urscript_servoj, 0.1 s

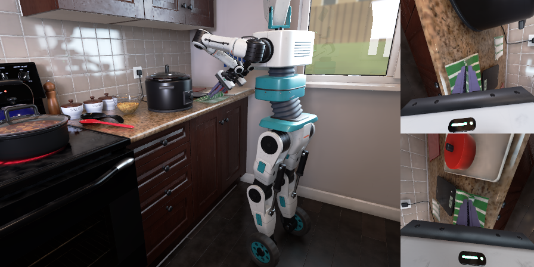R joints 61 43 -75 120 29 -70 -28, 549 -105 961, 70 21 -68, -65 -19 -73, 2. L joints 104 11 -121 118 51 -88 42, 491 87 960, 70 22 -68, 65 19 73, 8. Torso joints 402. Base. Camera -678 1246 1226, 71 -64 -31, -68 -74 -3
servoj([1.0648, 0.7569, -1.3060, 2.0935, 0.5067, -1.2188, -0.4968]) # right
rq_move(251) # right
servoj([1.8201, 0.1969, -2.1129, 2.0648, 0.8835, -1.5366, 0.7276]) # left
rq_move(239) # left
set_torso([0.402])
set_base([0.000, 0.000, 0.0000])

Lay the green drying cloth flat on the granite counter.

servoj([1.0623, 0.7595, -1.3068, 2.0955, 0.5040, -1.2175, -0.4966]) # right
rq_move(250) # right
servoj([1.8163, 0.1972, -2.1163, 2.0731, 0.8714, -1.5408, 0.7423]) # left
rq_move(244) # left
set_base([0.000, 0.000, -0.0005])
